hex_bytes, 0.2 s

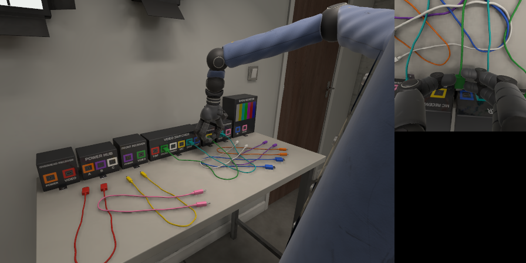R 56 361 924, -7 99 9, -79 0 -61, 11, tips 0 -19 158, 15 10 159, -15 18 160. Base. Camera 423, 0 33 95, 100 0 0

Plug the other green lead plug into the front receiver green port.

7E1A596CE7C381E825FFF800800800800800800800800800800800800
